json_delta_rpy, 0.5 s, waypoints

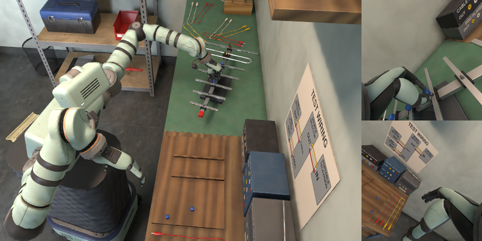R 483 -264 454, 0 0 -100, 100 0 0, 81, tips 13 -10 103, 18 89 104, 3 90 105. L 551 523 130, 0 0 -100, -98 -21 0, 4, tips 14 -28 105, 13 -51 105, 5 -37 54. Base. Camera 747 -603 1134, -20 62 -76, 95 31 -1

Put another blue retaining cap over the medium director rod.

{"right": {"position": {"x": 0.0, "y": -0.2, "z": -0.1}, "rotation": {"roll": 0.0, "pitch": -0.1, "yaw": 0.1}, "thumb": {"thumb_x": 0.0, "thumb_y": 0.1, "thumb_z": 0.0}, "index": {"index_x": 0.0, "index_y": -0.1, "index_z": 0.0}}, "left": {"position": {"x": -0.2, "y": -0.8, "z": -3.4}, "rotation": {"roll": 0.0, "pitch": -0.2, "yaw": 0.2}, "grip": 0.00, "thumb": {"thumb_x": 0.6, "thumb_y": -4.4, "thumb_z": -1.1}, "index": {"index_x": 0.2, "index_y": 4.1, "index_z": -1.2}, "middle": {"middle_x": 0.0, "middle_y": 0.1, "middle_z": 1.2}}, "base": {"forward": 0.2, "left": -0.8, "turn_left": 0.0}}
